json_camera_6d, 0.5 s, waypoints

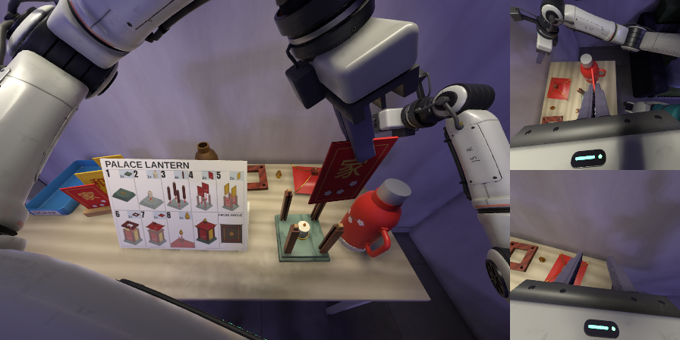R 371 -132 584, -9 0 100, 99 -9 9, 60. L 157 -30 251, 56 52 64, 14 70 -70, 3. Base. Camera 586, 0 -70 -71
{"right": {"position": [0.371, -0.132, 0.584], "rotation": [-0.090, -0.996, -0.008, 0.992, -0.090, 0.092], "gripper": 0.060}, "left": {"position": [0.157, -0.030, 0.251], "rotation": [0.814, -0.484, -0.323, 0.140, 0.701, -0.699], "gripper": 0.003}, "base": [0.000, 0.000, 0.000]}

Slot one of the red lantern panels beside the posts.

{"right": {"position": [0.371, -0.132, 0.584], "rotation": [-0.090, -0.996, -0.009, 0.992, -0.090, 0.092], "gripper": 0.060}, "left": {"position": [0.157, 0.037, 0.315], "rotation": [0.820, -0.407, -0.402, 0.008, 0.711, -0.704], "gripper": 0.000}, "base": [0.000, 0.000, 0.000]}
